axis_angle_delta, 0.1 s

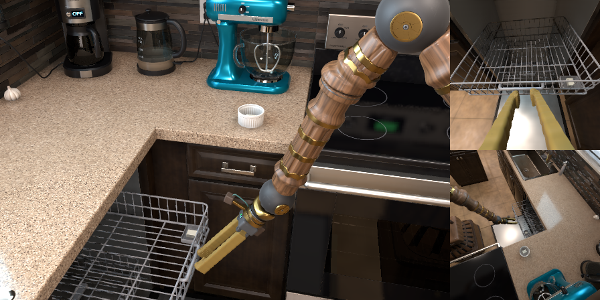R 191 909 672, -8 62 -78, 99 13 0, 31. Camera -734 638 1667, 82 18 -54, 22 -98 0

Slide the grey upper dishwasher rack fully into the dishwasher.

position: 0.0 6.0 0.0; rotation: 0.96 0.22 0.16 3.0
